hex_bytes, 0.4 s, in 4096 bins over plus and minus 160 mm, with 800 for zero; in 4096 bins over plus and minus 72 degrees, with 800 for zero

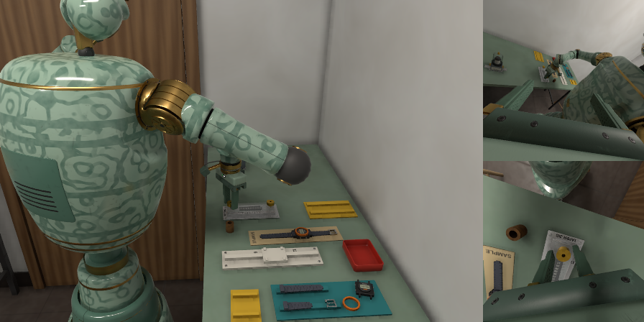R -36 654 1050, -1 100 0, -56 -1 83, 35. L -444 279 1283, 80 30 -51, -39 -39 -84, 110. Base. Camera 1499, 0 43 90, 100 0 0

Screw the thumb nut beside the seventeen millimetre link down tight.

8078058097F4804307AE0800800800800800800000800800800
